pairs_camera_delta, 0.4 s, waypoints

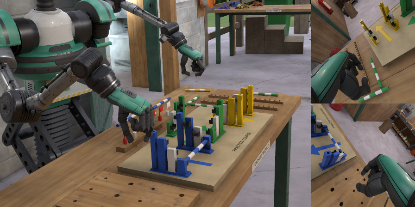R -43 83 1021, 5 95 31, 100 -3 -8, 12, tips 15 28 124, 15 66 125, 6 43 74, -10 40 66, -21 39 60. L 155 -112 1726, 6 96 29, -88 -9 47, 11, tips 18 -28 107, 18 -65 108, 7 -44 74, -10 -40 66, -22 -39 59. Base. Camera 1345, -6 -95 -30

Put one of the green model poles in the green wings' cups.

R: position x=+0 y=+0 z=+0 grip=-1 thumb thumb_x=+0 thumb_y=+0 thumb_z=+0 index index_x=+0 index_y=+0 index_z=+0 middle middle_x=+0 middle_y=+0 middle_z=+0 ring ring_x=+0 ring_y=+0 ring_z=+0 little little_x=+0 little_y=+0 little_z=+0 | L: position x=+10 y=+42 z=+86 rotation rx=-1.6 ry=-3.7 rz=-0.2 grip=+1 index index_x=+0 index_y=-1 index_z=+1 middle middle_x=+0 middle_y=+0 middle_z=+0 ring ring_x=+0 ring_y=+0 ring_z=+0 little little_x=+1 little_y=+0 little_z=-1 | base forward=+0 left=+0 turn_left=-0.1
